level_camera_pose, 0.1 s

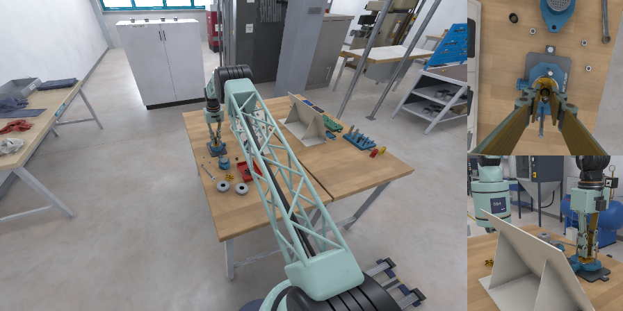R -128 773 1040, 0 100 0, -94 0 -34, 19. Camera 858, 0 66 75, 100 0 0
R468693510500600500406500466019

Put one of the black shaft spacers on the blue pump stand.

R468694510500600500406500466013
